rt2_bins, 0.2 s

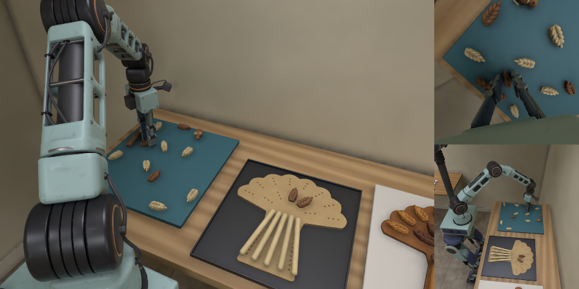R 550 290 41, 0 1 -100, -41 -91 -1, 25. Base. Camera -148 -301 674, 72 35 -60, 43 -90 -1

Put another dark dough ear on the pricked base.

0 128 128 128 128 128 128 217 128 128 128
